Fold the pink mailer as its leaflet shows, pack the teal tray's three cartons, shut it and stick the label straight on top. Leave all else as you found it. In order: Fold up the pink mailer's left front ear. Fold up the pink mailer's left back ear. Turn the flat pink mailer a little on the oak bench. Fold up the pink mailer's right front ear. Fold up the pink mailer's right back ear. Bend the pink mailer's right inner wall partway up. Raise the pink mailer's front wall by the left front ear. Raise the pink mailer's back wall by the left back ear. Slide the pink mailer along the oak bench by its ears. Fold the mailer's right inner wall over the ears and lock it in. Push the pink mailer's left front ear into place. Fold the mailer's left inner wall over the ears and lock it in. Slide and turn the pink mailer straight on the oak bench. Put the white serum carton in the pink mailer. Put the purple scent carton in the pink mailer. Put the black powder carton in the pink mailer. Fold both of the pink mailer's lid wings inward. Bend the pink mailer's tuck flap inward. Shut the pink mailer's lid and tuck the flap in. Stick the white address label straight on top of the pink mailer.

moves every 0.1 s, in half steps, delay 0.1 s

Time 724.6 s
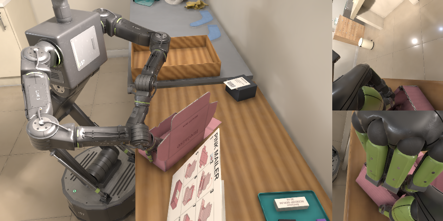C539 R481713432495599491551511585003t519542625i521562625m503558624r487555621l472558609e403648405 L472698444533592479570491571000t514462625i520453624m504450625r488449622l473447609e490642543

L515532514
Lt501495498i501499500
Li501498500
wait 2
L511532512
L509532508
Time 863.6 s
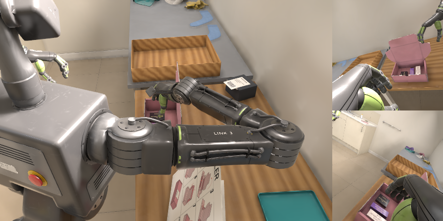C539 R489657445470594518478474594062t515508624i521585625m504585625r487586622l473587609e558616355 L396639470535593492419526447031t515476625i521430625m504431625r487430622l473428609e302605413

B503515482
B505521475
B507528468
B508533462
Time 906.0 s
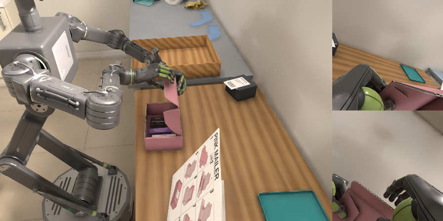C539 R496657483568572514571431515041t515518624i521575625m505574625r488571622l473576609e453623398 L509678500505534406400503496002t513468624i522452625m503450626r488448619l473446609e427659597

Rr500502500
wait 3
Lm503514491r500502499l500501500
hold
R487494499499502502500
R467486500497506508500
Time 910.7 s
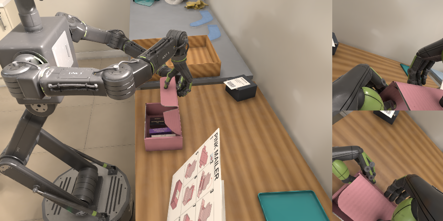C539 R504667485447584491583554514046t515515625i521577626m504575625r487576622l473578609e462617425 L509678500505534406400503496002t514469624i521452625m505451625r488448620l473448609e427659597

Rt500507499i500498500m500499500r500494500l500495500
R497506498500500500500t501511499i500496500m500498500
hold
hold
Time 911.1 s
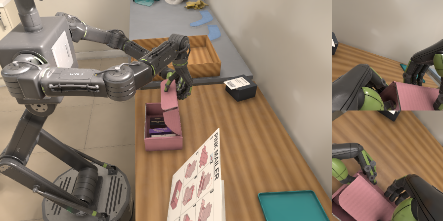C539 R504670485446584491583555514046t515515625i521576625m504575625r487571622l473574609e462619426 L509678500505534406400503496002t514469624i521452625m505451625r488448620l473448609e427659597

hold
Rt500509499
R495504497
Lt504479493i498511495m500508496l500501500
Rt500508499i500498499 Lt500499500i500499500m500501500r500501500l500500501
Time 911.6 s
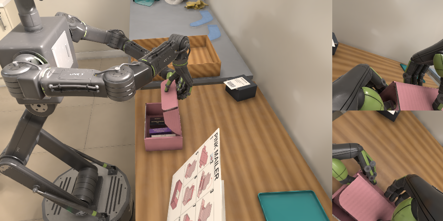C539 R504670485447584491583554514044t515515625i521575626m504575625r487570622l473573609e462619425 L509678500505534406400503496002t514469624i521452625m505451625r488448620l473448609e427659597

Rt500506499 Lt500502500i500498501m500498500r500498500l500498500
Ri500499500 Lt500503500i501496501m500496500r500495500l501499499
Rt500508499 Lt501507499i500486500m501486499r500488501l499491500
Rt501510499i500498500 Lt501517499i500474501m500477500r500483501l499479501
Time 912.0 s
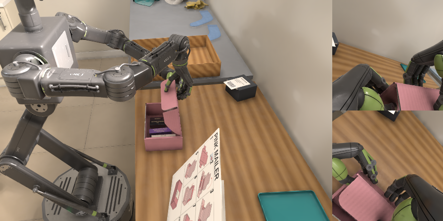C539 R504670485446584491583554514045t515514624i521575625m504574625r487570622l473573609e462619425 L509679500505534406400503496010t514473624i521449626m505447625r488445620l474447608e427659597

Lt501517499i500480500r500487501l499483501
Lt501513499i500488499r500489501
Rt500510499 Li500497499m499497500l500493499
Lt501501500
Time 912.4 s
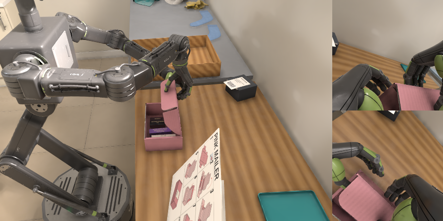C539 R504670485446584491583554514045t515515624i521575625m504574625r487570622l473573609e462619425 L509679500505534406400503496051t515492623i521427625m505426625r488428621l473428610e427659597

Lt501498501
Lt501497501r500499500
Lt501495501
Lt501495500
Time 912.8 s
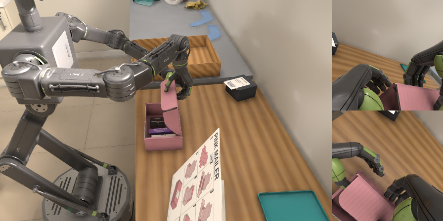C539 R504670485446584491583554514045t515515624i521575625m504574625r487570622l473573609e462619425 L509678500505534406400503496051t515491624i521426625m504426625r488425622l473423609e427659597

Lt501495500
Lt500495500
Lt500495500
Lt500495500
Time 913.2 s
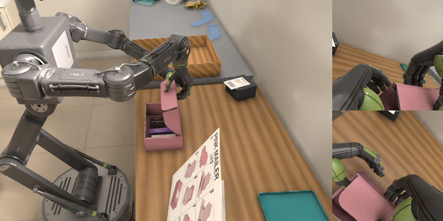C539 R504670485446584491583554514045t515515624i521575625m504574625r487570622l473573609e462619425 L509678500505534406400503496047t515488624i521426625m504426625r488425622l473423609e427659596

Lt500495500
hold
Lt500496500
Lt500496500
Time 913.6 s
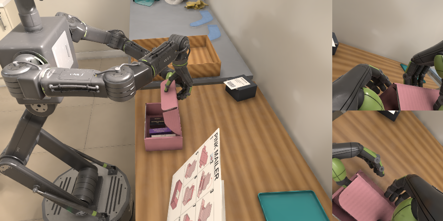C539 R504670485446584491583554514045t515515624i521575625m504574625r487570622l473573609e462619425 L509678500505534406400503496045t515486624i521426625m504426625r488425622l473423609e427659596

hold
hold
L489500503499498497500
L473502513500494493500
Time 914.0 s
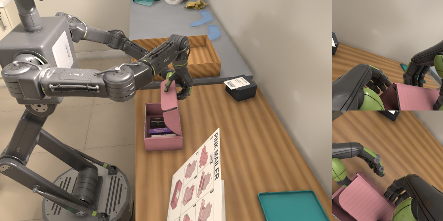C539 R504670485446584491583554514045t515515624i521575625m504574625r487570622l473573609e462619425 L509678500505534406400503495043t515484624i521426625m504426625r488425622l473423609e427659596

L467504529500492493500t499498500
L476502542500496500500t499499500
L487498544t500501500
L493496541
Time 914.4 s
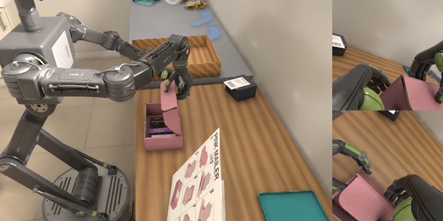C539 R504670485446584491583554514044t515515624i521575625m504575625r487570622l473573609e462619425 L504679508510534406400505492041t515482624i521426625m504426625r488425622l473423609e419662600

Rt500508499m500498499 L496494536t500498500
Rm500499499 L499492532502502501500
L498490534503502502500
Rt500509499 L495490537507504500500
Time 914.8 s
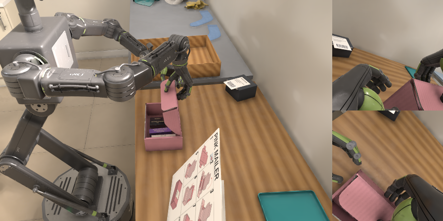C539 R504670485446584491583554514044t515515624i521575625m504574625r487570622l473573609e462619425 L504678516509534406400505493040t515481624i521426625m504426625r488425622l473423609e421648608

L489492536512508500500
L489490536513508501500
L487490536516510501500
Re502502501 L483490541523514501500e506418502
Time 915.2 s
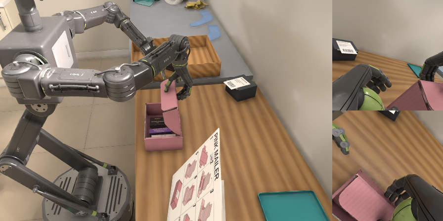C539 R504670485446584491583555514044t515515624i521575625m504574625r487570622l473573609e462619425 L502677525504541409400505498040t515481624i521426625m504426625r488425622l473423609e424628611

L482488548528518501500e505410496
L481486552529520502500e503414492
L480486554532522501500e494428494
L480486551531520500500e486456500
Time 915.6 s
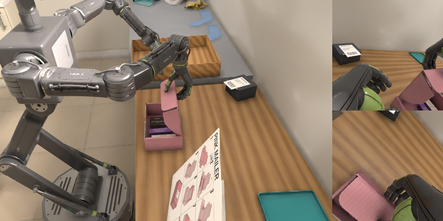C539 R504670485446584491583555514044t515515624i521575625m504574625r487570622l473573609e462619425 L498675537492559420401503512040t515481624i521426625m504426625r488425622l473423609e424610612

L482488543525518502500e482478505
L490494527516510501500e487494506
L497498508507504500500
hold
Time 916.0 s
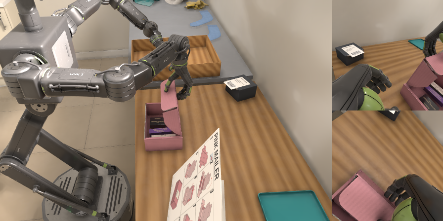C539 R504670485446584491583554514044t515515624i521575625m504574625r487570622l473573609e462619425 L495674545484571431402500522040t515481624i521426625m504426625r488425622l473423609e420604613

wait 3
L498496496
hold
L498496496
hold
hold
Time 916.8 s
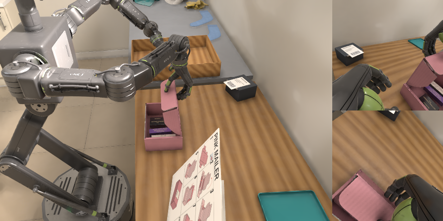C539 R504670485446584491583555514044t515515624i521575625m504574625r487570622l473573609e462619425 L495674545484571431403500523040t515481624i521426625m504426625r488425622l473423609e420603613

R490504494501500487500t499509499e497494475 L510502492506512494500t500495500i500504500m500505500r500505500l500506500
R481506493504500474500 L521506485512526489500e538514481
R476506492507500467500 L523508482515532488500t500495500i500504500m500505500r500505500l500506500e542520479
R472506492507500462500 L522508483515530488500t500495500i500504500m500505500r500505500l500505500e540520478
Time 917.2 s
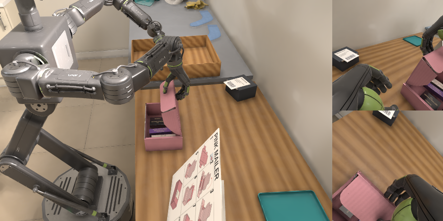C539 R502671484457590493589544515042t515517624i521575625m504574624r487570622l473573609e461618420 L498675543480575438406504535032t515477624i521429625m504430625r488429622l473428609e424604611

R464510494506500461500i500498500 L522506483516530486500t500496500i500504500m500505500r500505500l500505500e539516475
R457516494507500462500 L523506486516530486500t500495500i500504500m500505500r500505500l500505500e538516474
R457522494507500462500 L523506486516530486500t500495500i500504500m500505500r500505500l500505500e539518472
R458526492507500462500t499505500 L522508483515530488500t500495500i500504500m500505500r500505500l500504500e536510469
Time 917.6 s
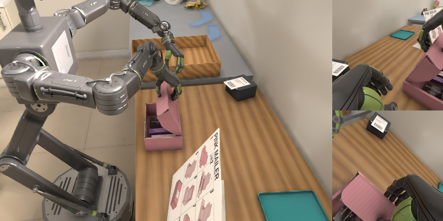C539 R495673484484599497597516516040t515519624i521575625m504574624r487570622l473573609e458619408 L503678541474584453418507556021t515471625i521434625m504436625r488435622l473435609e432608605

R460530492507500462500 L522508483515530488500t500495500i500504500m500505500r500505500l500504500
R462532493508500460500 L522508483516530486500t500495500i500505500m500505500r500505500l500504500
R464532496508498460500 L521508485516530486500t500495500i500505500m500505500r500505500l500504500
R467528496506498464500t499505499 L521506485515530488500t500495500i500505500m500505500r500505500l500504500
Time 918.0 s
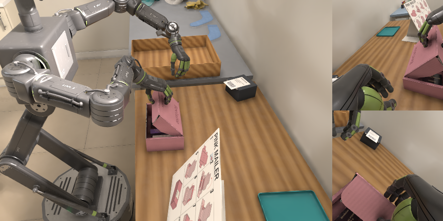C539 R488680483512599502598487517040t515519624i521574625m504574624r487570622l473573609e455624402 L508680539474591469434506574009t515465625i521440625m504443626r488442622l473440609e441610598

R478518498505500477500 L521506485515530488500t500495500i500505500m500506500r500505500l500504500
Ri500497500 L520508484514530485500t500495500i500505500r500505500l500504500
Rt499506499i500495499m500497500r500498500l500498500 L521508485514530485500t500495500i500505500l500504500
L518508486515528488500t500495498i500502499m500502499
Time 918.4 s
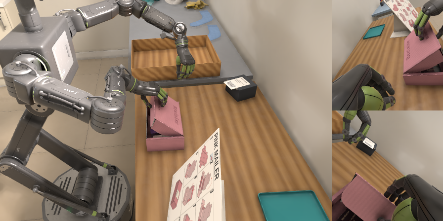C539 R485683483525597504595474516040t514519624i521575625m504574624r487570622l473573609e454630401 L513682536478596485453503588000t515459625i521446626m504449626r487448622l473445609e448611589

L511504490509516494500t501483493i499508496m500505497
Ri500496500 L503498495502506497500t503470485i498516493m501508496
Lt503478490i499512495m501506497
Rt500506500 L496498500t502488496i500509497m501503499
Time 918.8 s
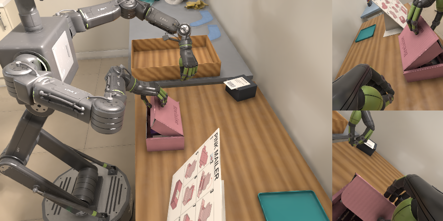C539 R485683483525597504595474516039t514519624i521574625m504573625r487569622l473571609e454630401 L516683535481598492463500593000t514453623i520446625m504451625r488449622l473447609e452612583

Lt501499499i501504499m500501500
L499498494t500501500i500502500m499500500
L503502473502512497500i500502499
Ri501497500 L506508449503524492500t500499499i500502499
